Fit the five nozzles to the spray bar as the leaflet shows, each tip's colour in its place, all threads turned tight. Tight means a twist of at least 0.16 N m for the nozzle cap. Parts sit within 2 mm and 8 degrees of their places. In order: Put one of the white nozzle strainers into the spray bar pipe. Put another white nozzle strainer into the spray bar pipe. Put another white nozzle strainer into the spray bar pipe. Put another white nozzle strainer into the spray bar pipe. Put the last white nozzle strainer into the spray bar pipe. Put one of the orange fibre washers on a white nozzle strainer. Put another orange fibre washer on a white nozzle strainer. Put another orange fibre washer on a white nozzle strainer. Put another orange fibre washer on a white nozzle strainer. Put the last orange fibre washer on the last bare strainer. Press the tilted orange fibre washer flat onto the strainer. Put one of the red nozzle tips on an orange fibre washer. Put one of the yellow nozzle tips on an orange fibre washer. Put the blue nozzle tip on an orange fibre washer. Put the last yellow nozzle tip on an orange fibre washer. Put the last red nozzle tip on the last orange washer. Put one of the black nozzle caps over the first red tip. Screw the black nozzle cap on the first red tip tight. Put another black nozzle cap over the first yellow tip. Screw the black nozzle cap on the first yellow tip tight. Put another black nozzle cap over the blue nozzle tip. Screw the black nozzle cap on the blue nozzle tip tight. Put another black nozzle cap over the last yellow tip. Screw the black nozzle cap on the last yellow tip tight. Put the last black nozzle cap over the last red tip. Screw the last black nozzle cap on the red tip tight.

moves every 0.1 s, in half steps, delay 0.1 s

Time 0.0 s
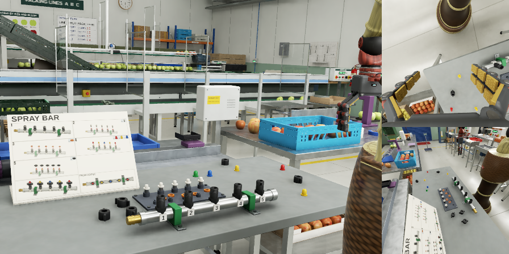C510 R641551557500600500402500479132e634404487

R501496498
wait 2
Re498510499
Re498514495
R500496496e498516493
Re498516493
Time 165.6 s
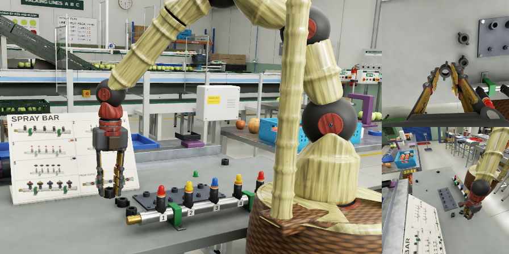C510 R448590520499600500589501545032e524450499

R577430475
R584440473500498497500
R590450472498496499500
R594456470
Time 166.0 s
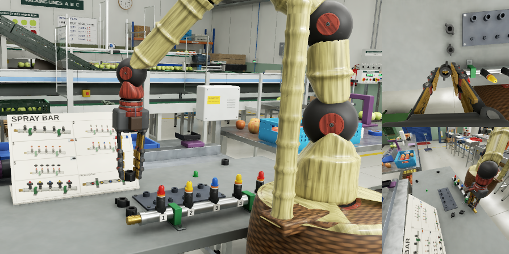C510 R465577514499600500588501547032e542439493

R595464469500498497500
R592472469500498497500
R574490475500498497500
R552506483500498497500
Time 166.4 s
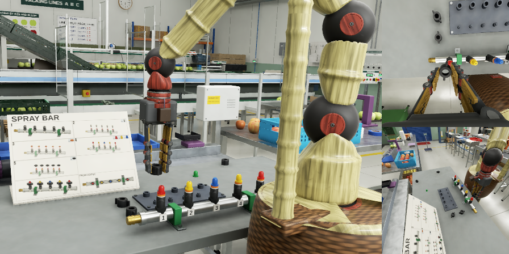C510 R483572509499600500587501548032e559433488

R528518491
R510520498
R504516501
R506508499
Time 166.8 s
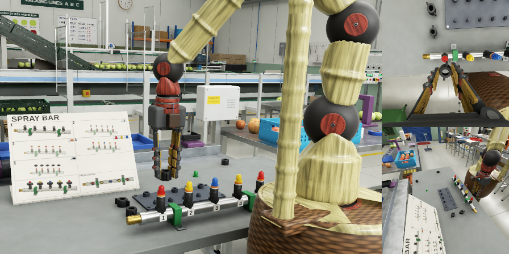C510 R486576508500600500587500549032e558434489

hold
R504498498
hold
hold
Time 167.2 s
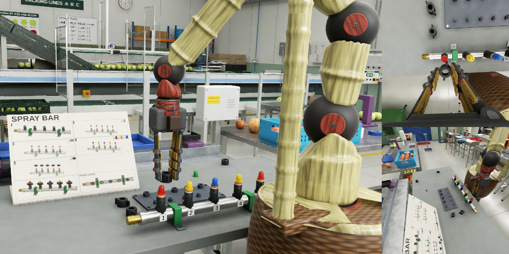C510 R486577508500600500587500549032e557434489

hold
hold
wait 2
R498500506
R491504514
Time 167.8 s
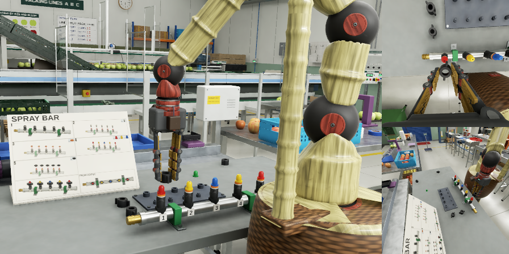C510 R486577508500600500587500549032e557434489

R489510520
R489510520
R494508513
R499506504
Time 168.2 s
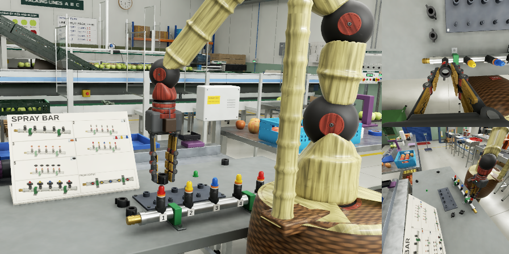C510 R483580512501600500587500549032e553436491

R503508500
R504512498
R503518500
R500522500
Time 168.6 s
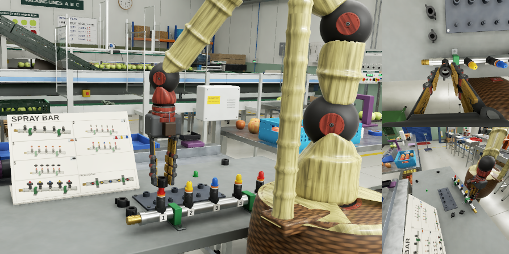C510 R483583512500600500587500549032e551437492

R503520500
R503514500
R503512500
R503514500
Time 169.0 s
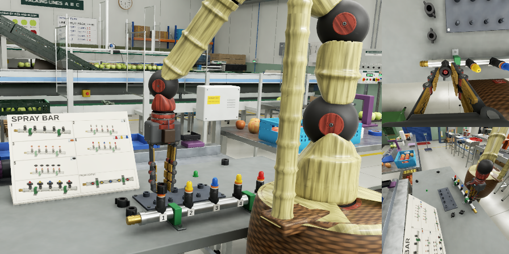C510 R483587512500600500587500549032e548439493

R503514500
R503512500
hold
hold
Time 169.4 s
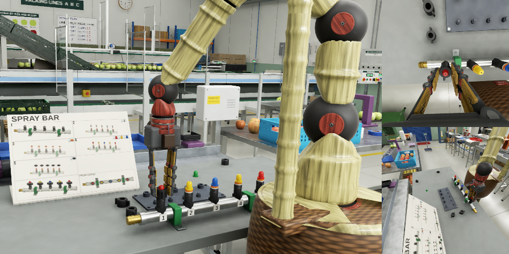C510 R483590512500600500587500549032e546440493

R503502500499544502500
R503502500499588502500
R503502500502606501500
R501502498502608501500
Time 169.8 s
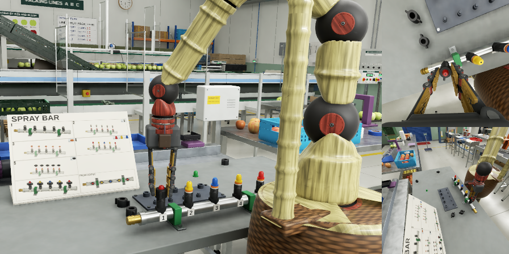C510 R483590512500600500600500501032e546440493

R501502498500610500500
R501502498499610502500
R503502500500608503500
R502502501500608500500
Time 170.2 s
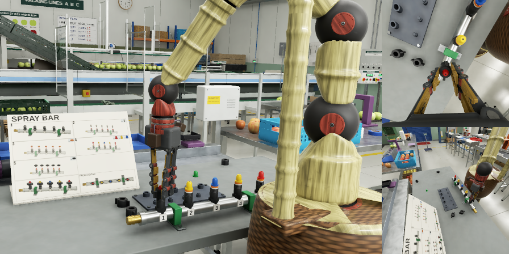C510 R483590512500600500571500429032e546440493

R502502501500610500500
R502500501502610501500
R502500501500610503500
R502502501502610501500
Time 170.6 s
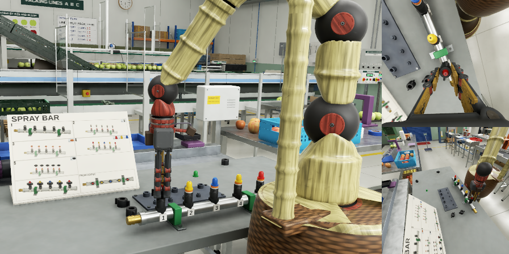C510 R483590512501600500499500400032e546440493

R502502501502608501500
R502500501502608501500
R502500501502610501500
R502500501502610501500
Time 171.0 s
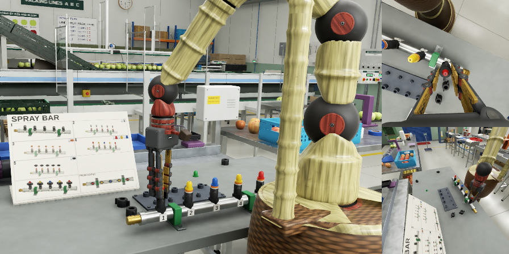C510 R483590512501600499428500431032e545440494

R502500501502608501500
R502500501502608501500
R502500501503610500500
R502500501503610500500
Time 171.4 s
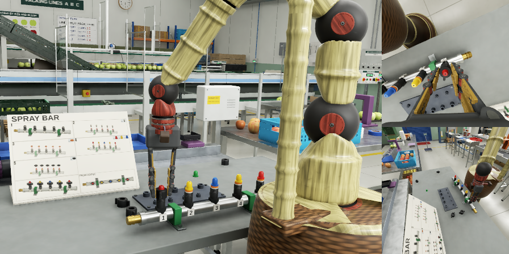C510 R483590512500600499400500503032e546440494

R502500501502610501500
R502500501500608500500
R503500500500608500500
R503500500502610501500
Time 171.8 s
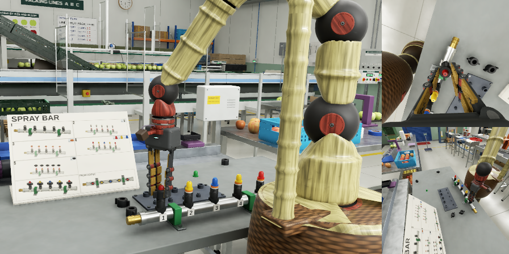C510 R483590512500600499432501573032e546440494

R503500500500610500500
R503500500500604500500
R503500500501580498500
R503500500501552498531
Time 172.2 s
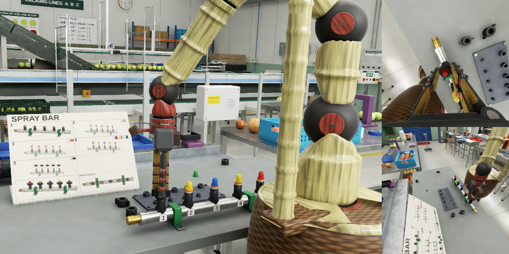C510 R483590512500600499497501600032e546440494

R503500500500526500500
hold
hold
hold
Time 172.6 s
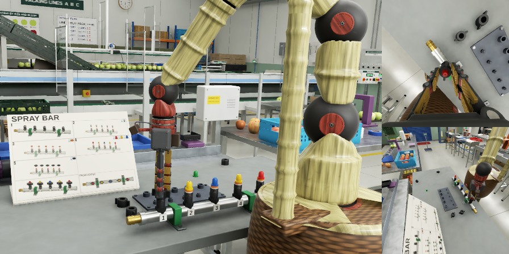C510 R483591512500600499508501600037e545440494

hold
hold
hold
hold
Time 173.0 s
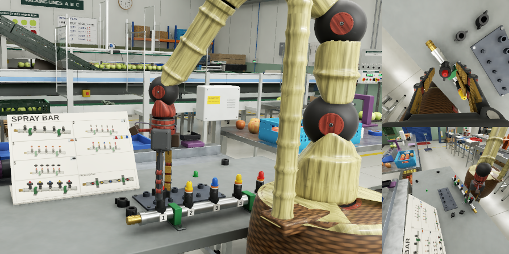C510 R483591512500600499508501600063e546440494

hold
R503498500502494501500
R503498500502454501500
R503496500500412500500
